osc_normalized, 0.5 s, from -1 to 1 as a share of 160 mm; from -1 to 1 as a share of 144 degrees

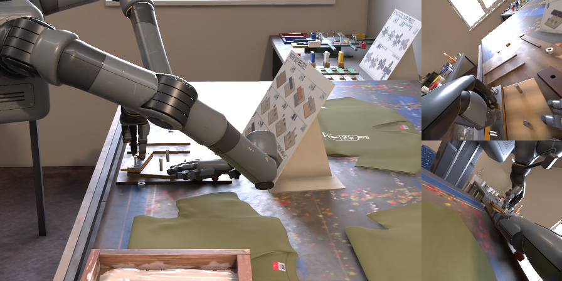R 481 -105 -24, -17 26 -95, -53 79 31, 29, tips 58 103 74, 33 143 96, 6 153 101, -22 144 97. L 370 50 53, 0 1 -100, -15 -99 -1, 13, tips 21 -34 123, 25 -66 125, 6 -61 124, -14 -43 56. Base. Camera -84 -1615 657, 35 88 -32, 93 -37 0

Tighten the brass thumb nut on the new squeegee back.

[0.000, 0.000, 0.000, 0.000, 0.000, 0.000, 0.72, 0.000, 0.000, 0.000, 0.000, 0.000, 0.000, 0.000, 0.008, -0.006, 0.000, 0.000, 0.000, 0.001, 0.001, -0.004, -0.002, 0.000, -0.054, 1.00, 0.030, -0.008, 0.002, 0.000, 0.000, 0.000, 0.000, 0.011, -0.007, 0.000, 0.000, 0.000, 0.000, 0.000, 0.000]
